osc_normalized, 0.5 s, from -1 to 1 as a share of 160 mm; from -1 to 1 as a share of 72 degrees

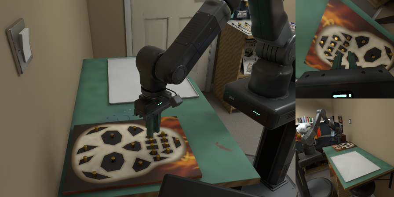R 604 22 97, 0 0 -100, 96 29 0, 18. Base. Camera 911 547 571, -41 -75 -51, -88 48 0

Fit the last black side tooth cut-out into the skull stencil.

[-0.105, -0.228, 0.513, -0.003, 0.000, 0.408, -0.99, 0.000, 0.000, 0.000]
